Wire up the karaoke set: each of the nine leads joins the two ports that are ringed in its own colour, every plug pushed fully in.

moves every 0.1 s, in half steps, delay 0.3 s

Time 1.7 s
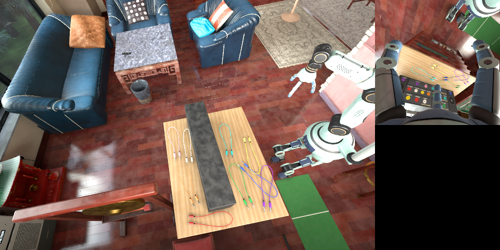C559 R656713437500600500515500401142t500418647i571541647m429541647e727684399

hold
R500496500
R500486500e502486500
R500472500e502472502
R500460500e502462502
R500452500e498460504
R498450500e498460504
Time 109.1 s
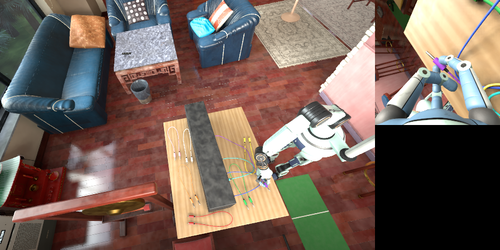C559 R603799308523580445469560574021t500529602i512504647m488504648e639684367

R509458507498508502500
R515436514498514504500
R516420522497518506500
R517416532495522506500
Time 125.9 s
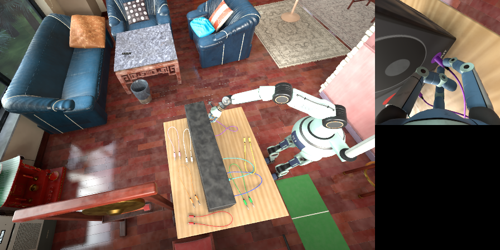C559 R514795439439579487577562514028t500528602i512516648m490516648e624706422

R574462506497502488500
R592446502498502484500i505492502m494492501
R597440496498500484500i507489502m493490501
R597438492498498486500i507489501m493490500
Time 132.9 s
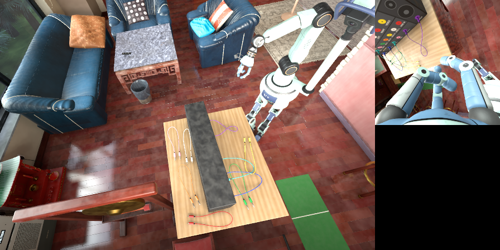C559 R575731494462587467565550557023t500528602i513508647m487508647e679647518

B494468519
B494470518
B494471517
B495473516
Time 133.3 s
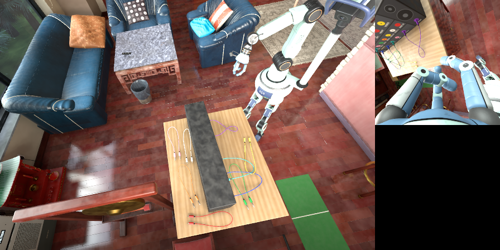C559 R569731501464587465561550561023t500528602i513508647m487508647e672647531

B495474515
B496476514
B496477513
B496479512
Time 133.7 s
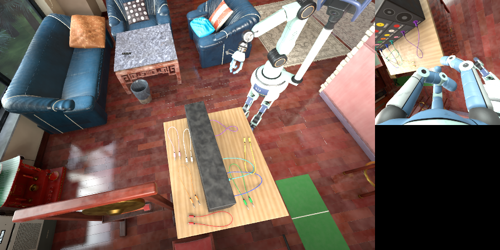C559 R564731506466587463558550564023t500528602i513508647m487508647e665647542

B496481511
B497483510
B497485509
B497487508
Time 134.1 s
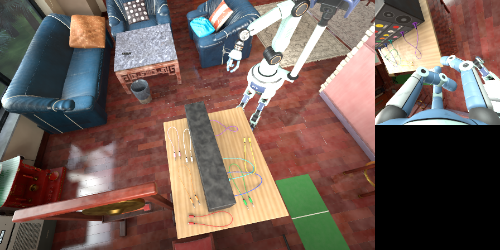C559 R560731510468587462556550566023t500528602i513508647m487508647e659647550

B498489507
B498490505
B498492504
B499495503
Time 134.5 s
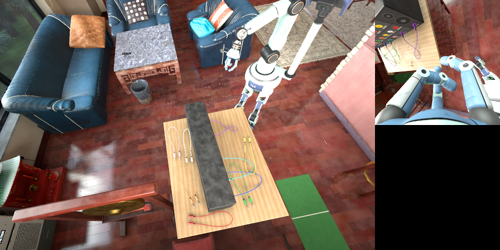C559 R557731513469587461554550568023t500528602i513508647m487508647e655647555

B500497502
hold
hold
hold
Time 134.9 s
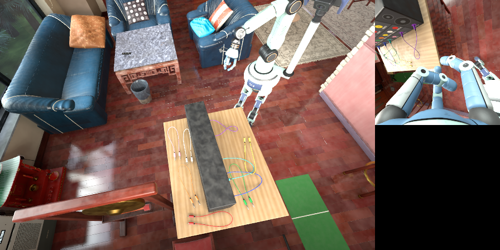C559 R556731514469587461553550568023t500528602i513508647m487508647e653647557

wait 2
B500499501
B501497501
B501496502
B501495503
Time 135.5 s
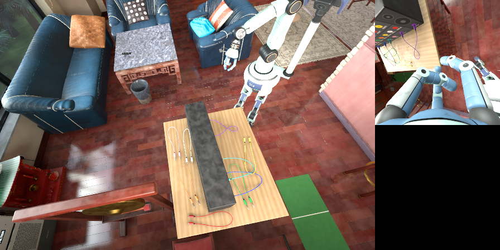C559 R556731514469587461553550568023t500528602i513508647m487508647e653647557

B501494503
B502492504
B502491505
B503490505
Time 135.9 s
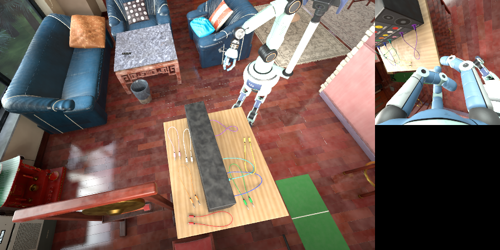C559 R554731514469587461553550569023t500528602i513508647m487508647e651647558

B503489506
B503488507
B503487507
B504485508
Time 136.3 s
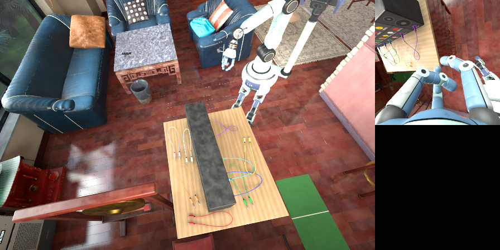C559 R551731514470587460552550569023t500528602i513508647m487508647e647647560

B504484508
B504483509
B504482510
B505480510
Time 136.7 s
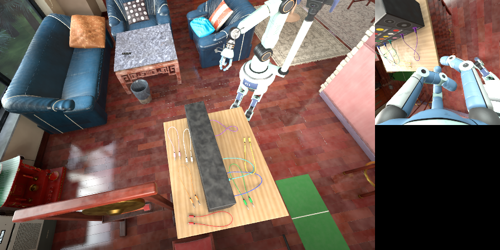C559 R546731515471587460550550571023t500528602i513508647m487508647e641647563

B505479511
B505478512
B506478512
B506477512
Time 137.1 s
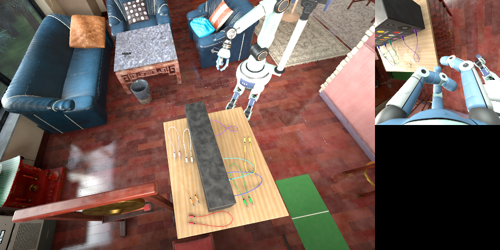C559 R540731515472587459548550572023t500528602i513508647m487508647e633647566

B506476513
B506474514
B507473514
B507472515
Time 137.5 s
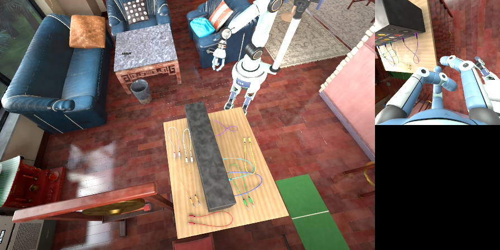C559 R532731515474587458545550574023t500528602i513508647m487508647e623647570

B507472515
B507471515
B508470516
B508469517
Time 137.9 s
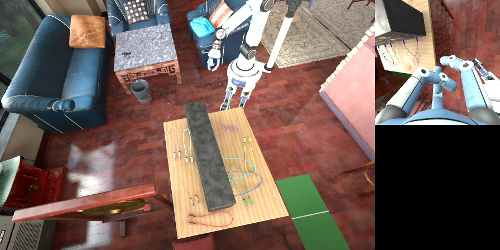C559 R523731515476587457542550576023t500528602i513508647m487508647e611647574

B508468517
B508467517
B509467518
B509466518
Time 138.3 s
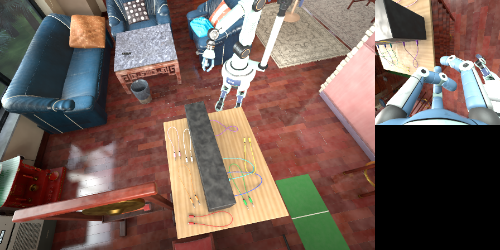C559 R512731515478587455538550578023t500528602i513508647m487508647e597647578

B509465519
B509464519
B509464519
B509464519
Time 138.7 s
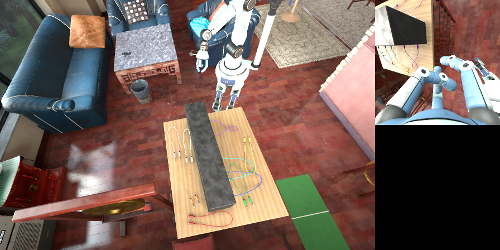C559 R501731513480587454534550580023t500528602i513508647m487508647e582647581

B510463520
B510462520
B510462521
B510462521
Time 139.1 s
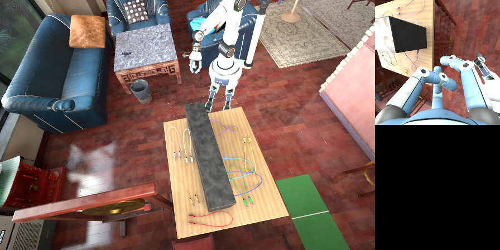C559 R489731512483587453529550582023t500528602i513508647m487508647e565647584

B510461521
B510461521
B510460521
B510460521
